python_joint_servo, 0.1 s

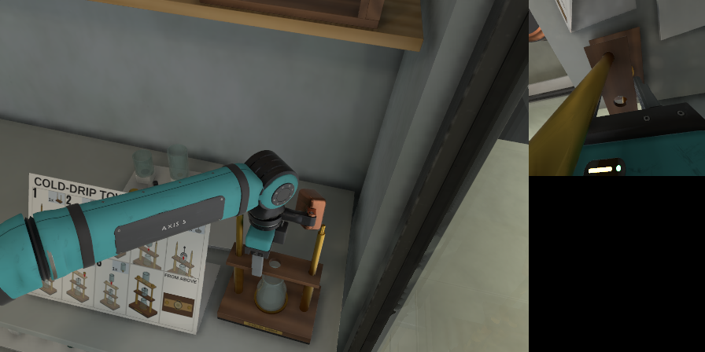R joints 39 9 89 -2 84 48, 591 -436 960, -5 0 -100, 100 5 -5, 57. Camera 96 -566 1691, 70 19 -69, 31 -95 5
arm.servo_j([0.676, 0.165, 1.546, -0.036, 1.467, 0.845])
arm.gripper.move(0.057)

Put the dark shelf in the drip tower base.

arm.gripper.move(0.049)
